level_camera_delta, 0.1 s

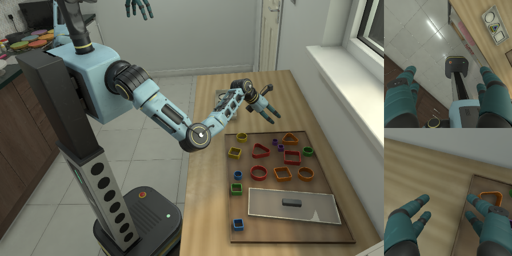R 280 690 967, 61 77 19, 29 1 -96, 67, tips 19 -41 131, 19 42 131, -19 42 131, -19 -42 131. L -282 298 1313, 0 100 0, 73 0 -68, 112, tips 19 66 131, 19 -66 131, -19 -66 131, -19 66 131. Base. Camera 775, -6 60 79, 99 10 0

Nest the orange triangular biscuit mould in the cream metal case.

R547501432499538500500t500500500m500500500r500500500 L500500500 B500500500
